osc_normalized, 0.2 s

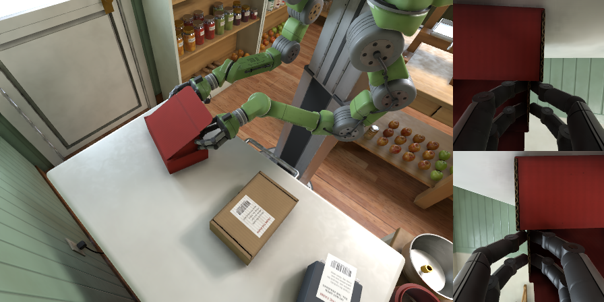R 543 -114 993, 96 13 -24, -13 99 0, 0, tips 18 -7 147, 18 8 147, -18 8 146, -18 -7 146. L 519 94 992, 96 13 -23, -14 99 0, 0, tips 18 8 146, 18 -8 146, -18 -8 146, -18 8 146. Base. Camera 656 571 1623, -27 -52 -81, -92 39 5

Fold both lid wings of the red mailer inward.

[-0.005, -0.007, 0.011, -0.002, 0.006, 0.000, 0.99, 0.000, -0.028, 0.012, 0.000, 0.028, 0.009, 0.000, 0.034, 0.011, 0.000, -0.028, 0.009, -0.006, -0.009, 0.011, -0.003, 0.024, 0.005, 1.00, 0.000, 0.031, 0.009, 0.000, -0.036, 0.013, 0.000, -0.025, 0.009, 0.000, 0.032, 0.009, 0.000, 0.000, 0.000]
